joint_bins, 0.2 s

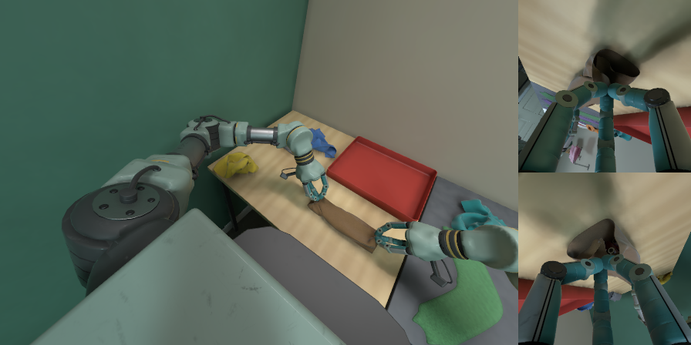R joints 59 47 -71 108 -114 74 99, 462 -116 55, 3 56 -83, -41 77 50, 0, tips 0 -10 143, 7 -1 147, -7 -2 147. L joints 63 43 -74 101 -108 75 88, 474 97 56, -4 -57 -82, 51 70 -50, 2, tips 0 13 144, 8 0 146, -6 0 147. Torso joints 361. Base. Camera 85 49 591, 49 41 -77, 64 -77 0

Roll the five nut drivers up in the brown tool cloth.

128 125 128 120 130 129 128 6 128 128 128 128 128 128 128 128 128 128 125 128 122 128 128 132 4 128 128 128 128 128 128 128 128 128 128 128 128 128
